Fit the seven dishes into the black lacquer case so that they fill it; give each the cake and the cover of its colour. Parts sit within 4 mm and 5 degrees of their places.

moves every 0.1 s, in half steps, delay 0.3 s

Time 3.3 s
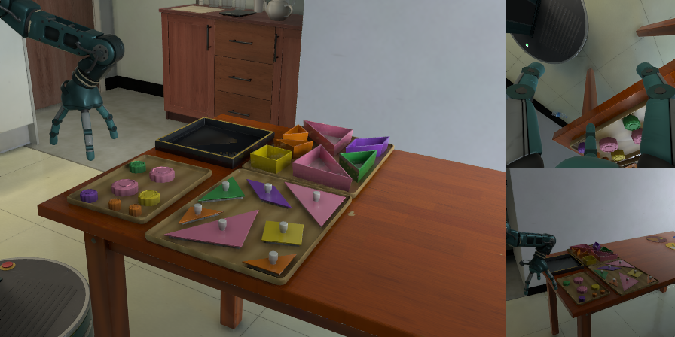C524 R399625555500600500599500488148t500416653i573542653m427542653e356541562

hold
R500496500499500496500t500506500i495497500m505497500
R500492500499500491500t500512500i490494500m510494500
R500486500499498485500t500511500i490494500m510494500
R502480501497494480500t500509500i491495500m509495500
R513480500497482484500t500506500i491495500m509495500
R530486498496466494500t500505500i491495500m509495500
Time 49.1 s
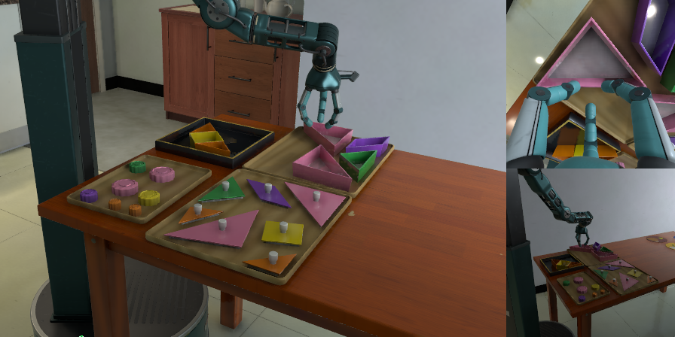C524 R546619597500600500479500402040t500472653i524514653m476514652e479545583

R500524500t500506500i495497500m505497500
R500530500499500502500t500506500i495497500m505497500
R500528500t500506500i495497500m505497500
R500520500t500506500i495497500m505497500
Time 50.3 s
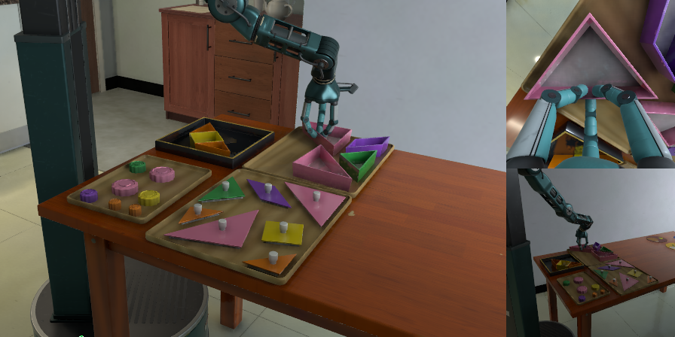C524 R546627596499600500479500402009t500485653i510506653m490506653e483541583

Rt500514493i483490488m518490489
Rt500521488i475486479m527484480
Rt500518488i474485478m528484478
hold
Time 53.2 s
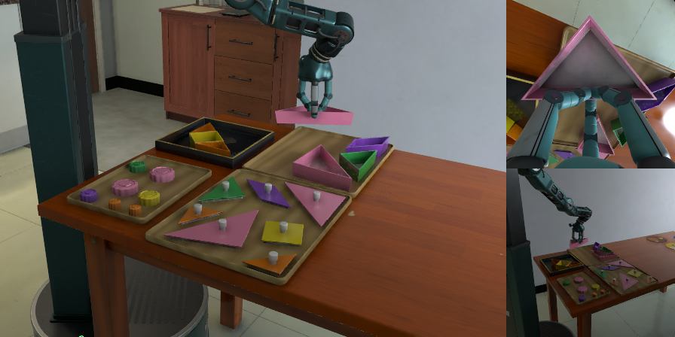C524 R543614601507600503584495446000t500493649i506503651m491505652e491534588

R492500512496426499500
R490500511496426501500
R488500510494424504500
R485500512494424506500
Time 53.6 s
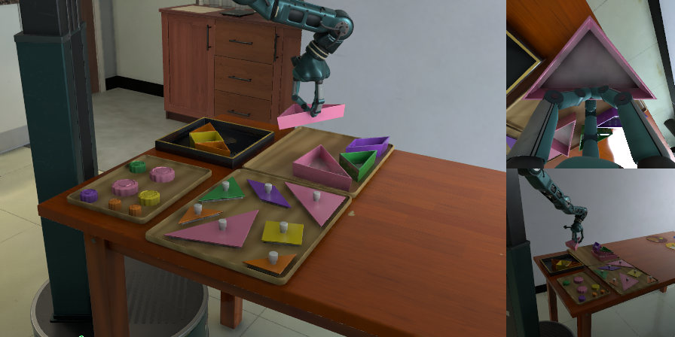C524 R541614603509600503600492499000t500493649i506503651m491505652e492532594

R485500514495424507500
R478504513495426507500
R472504513497426508500
R462504512497426508500
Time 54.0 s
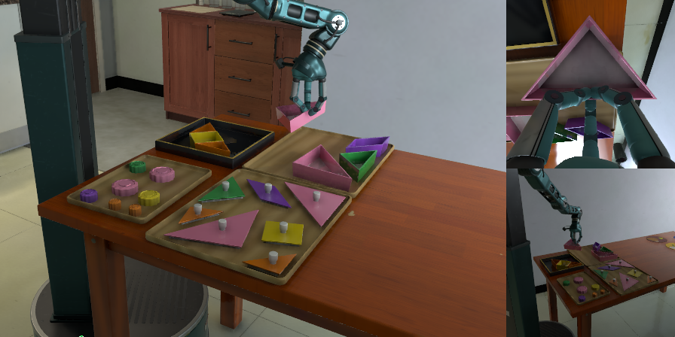C524 R538614605504600503585495553000t500493649i506503651m491505652e491532600

R451504512497426508500
R434504512498428506500
R421502512499430504500
R409500512499432502500
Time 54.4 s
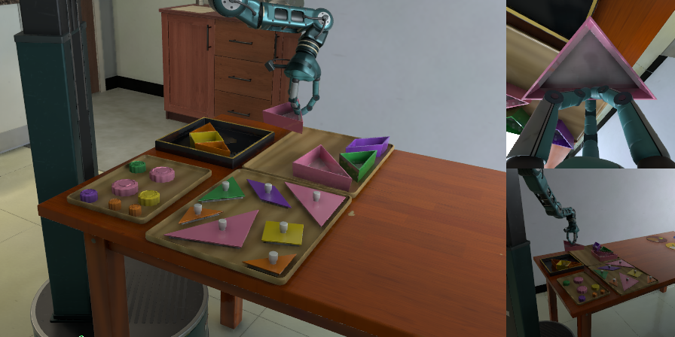C524 R533615608498600501550500587000t500493649i506503651m491505652e481541604

R404498512500434500500
R400498511500436500500
R400498511500440500500
R409500510498448499500
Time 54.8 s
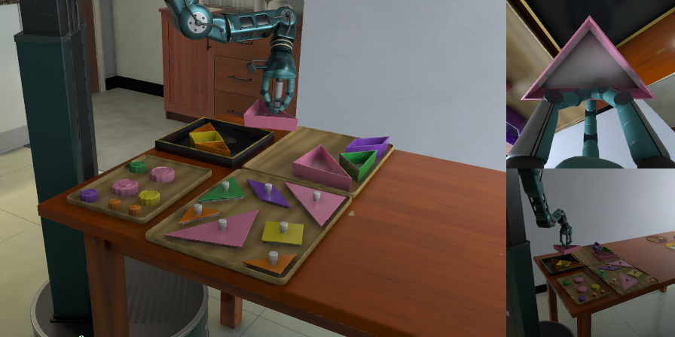C524 R514616611495600498493502600000t500493649i506503651m491505652e459556602

R425500507498458499500
R453500507499474502500
R477500505501488503500
R493500502
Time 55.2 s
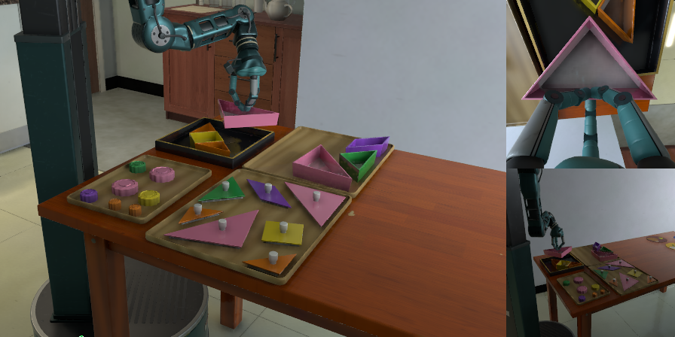C524 R493616613498600495453504588000t500493649i506503651m491505652e435563594

R498500499500498500500
hold
hold
hold
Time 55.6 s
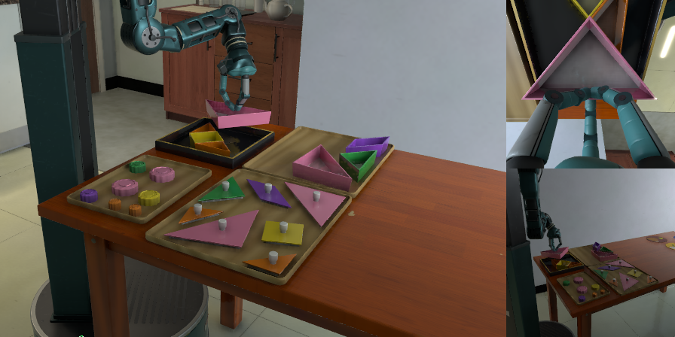C524 R488616614497600495445503584000t500493649i506503651m491505652e429564590

R502500501499502502500
R502504501497500503500
R501506503495500502500
R501508503495500502500
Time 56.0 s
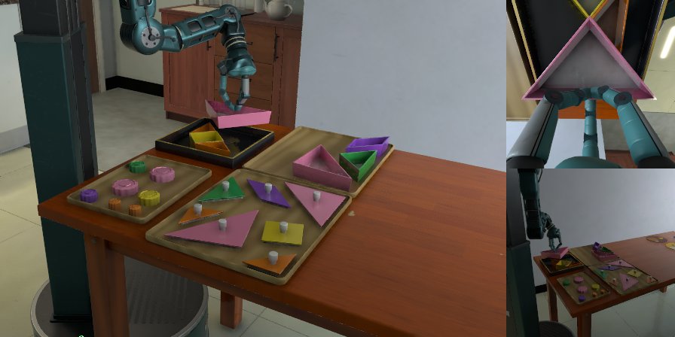C524 R488616614497600495445503583000t500493649i506503651m491505652e429564590

R502510501497500503500
R501510498
R501510498
R499510497
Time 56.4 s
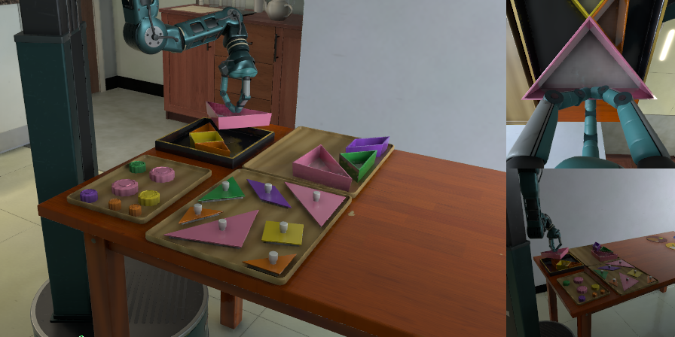C524 R489618614495600492445504583000t500493649i506503651m491505652e431564592

R499510497
R499510496
R499510497
R501510498
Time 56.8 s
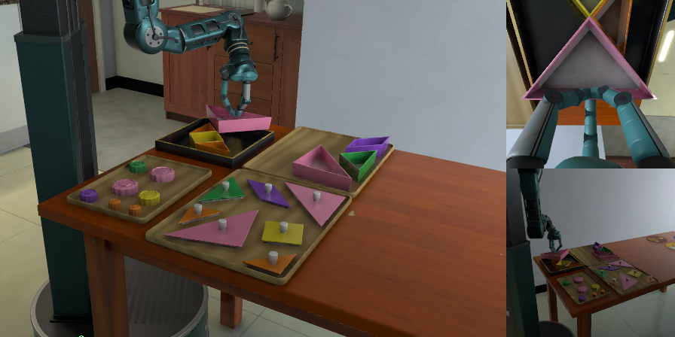C524 R489620614495599491445504583000t500493649i506503651m491505652e431564592

R500510500
R500510500
R500510500
R500510500
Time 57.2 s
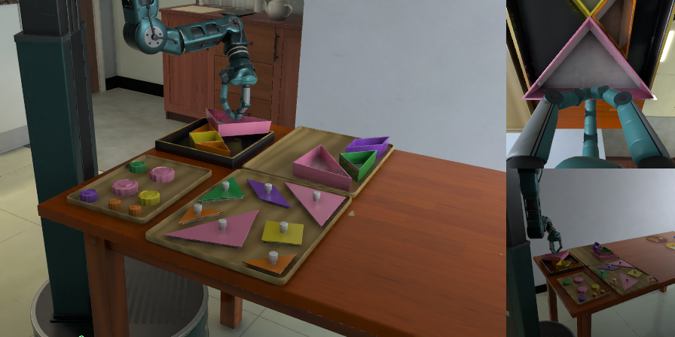C524 R489623613495599492445504583000t500493649i506503651m491505652e431564591

R500510500
R500510500
R500510500
R500506500
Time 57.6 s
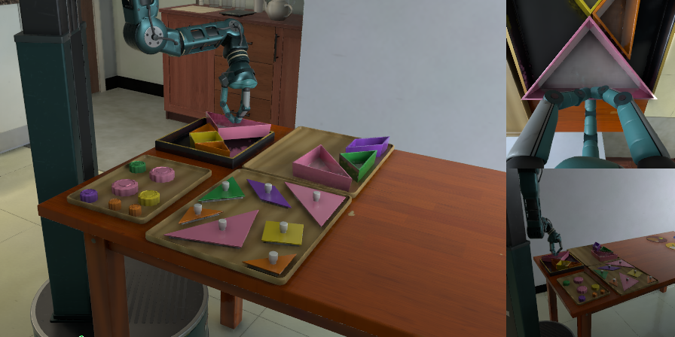C524 R489625613495600492445504583000t500493649i506503651m491505652e431564591

R500508500
hold
R500500500
hold
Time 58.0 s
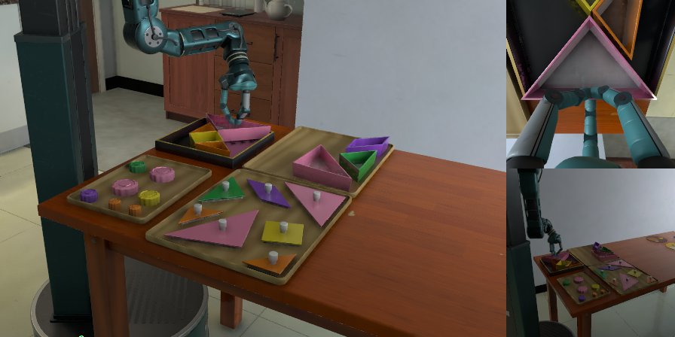C524 R489626613495600492445504583000t500493649i506503651m491505651e431564592

hold
R500500500
hold
hold
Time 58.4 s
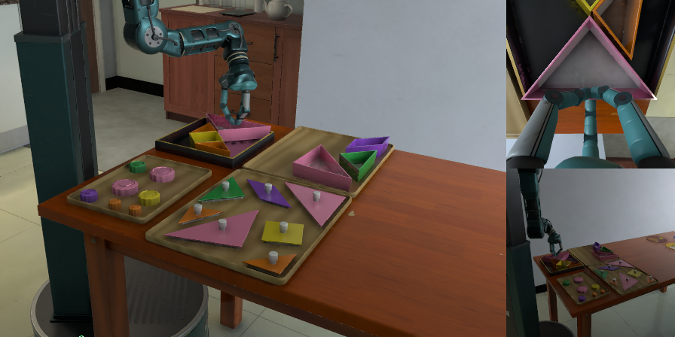C524 R489626613495600492445504583000t500493649i506503651m491505651e431564592

R500502500t500514491i476486480m526485480
Rt500505495i486492488m516491488
Rt500490501i505503498m497501498
R500500500t500481503i518510501m486508501
R500492500t500480504i520512502m484509502
R500484500t500486502i518510502m483510502
